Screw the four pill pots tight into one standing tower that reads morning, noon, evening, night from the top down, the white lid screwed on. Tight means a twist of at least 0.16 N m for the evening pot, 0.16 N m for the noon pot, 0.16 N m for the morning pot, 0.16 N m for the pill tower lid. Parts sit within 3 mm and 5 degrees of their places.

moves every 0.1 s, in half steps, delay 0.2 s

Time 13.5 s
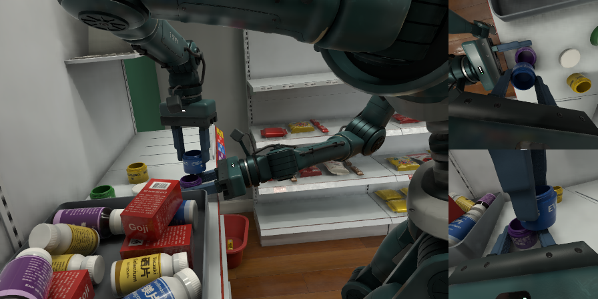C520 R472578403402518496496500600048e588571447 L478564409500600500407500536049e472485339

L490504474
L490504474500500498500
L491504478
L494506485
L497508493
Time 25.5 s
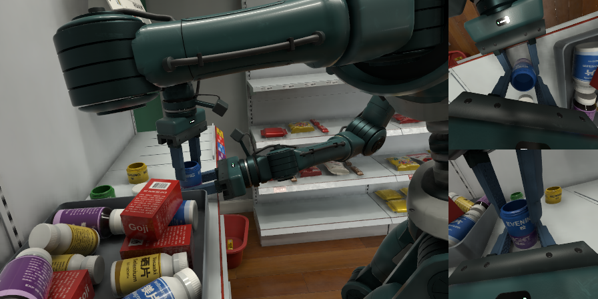C520 R472578404402518497497500600048e588571447 L475569402500600500453500412048e472505329

hold
hold
hold
hold
hold
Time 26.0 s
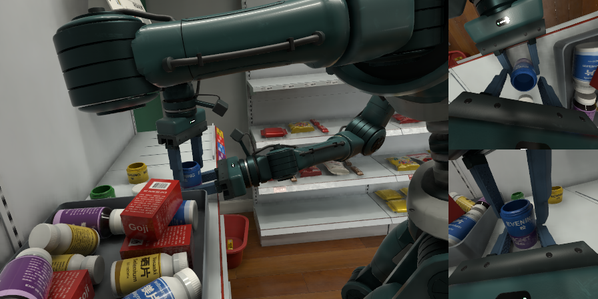C520 R472578403402517496496500600048e588571447 L475569402500600500453500412064e472505329

L500494500500498500510
L500482500502492498500
L490468501502478498500
L472460498500464500500
L448468494498456500500
L424488493500452500500
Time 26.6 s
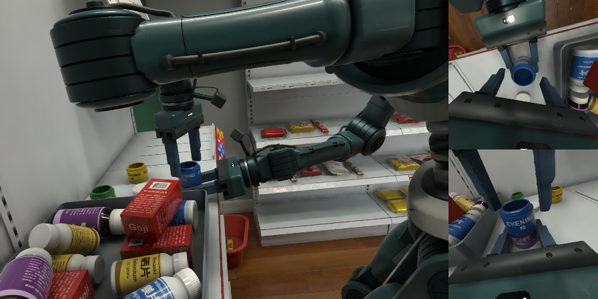C520 R472578403402517496496500600048e588571447 L473563402500600501466501406074e472503328

L410506491500450500500
L406514490500450500500
L406516490500452500500
L406518490500452500500
L408518492500452500500
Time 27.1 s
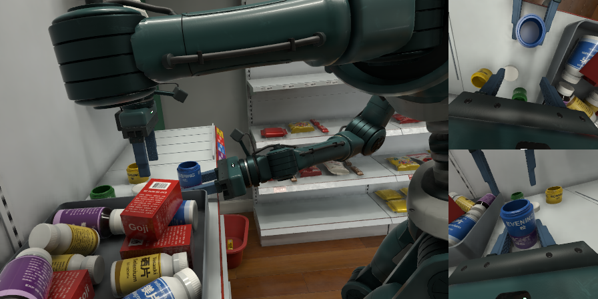C520 R472578403402517497496500600048e588571447 L450564399500600500511500401074e472504328

L412518493500452500500
L426514493500460502500
L448510496500472502500
L472506500502486502500
hold
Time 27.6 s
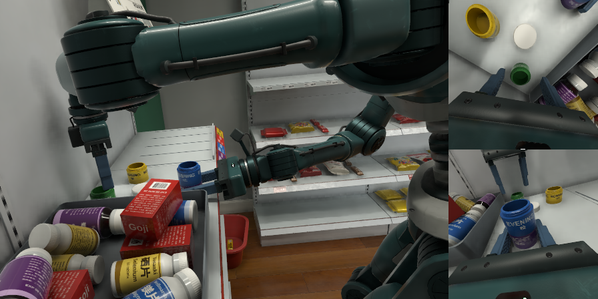C520 R472578403402517497496500600048e588571447 L429568397500600500548500412074e471506335

L498500500
L500500500500500500500
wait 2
L500506500
L500514498498500500496
L501524496
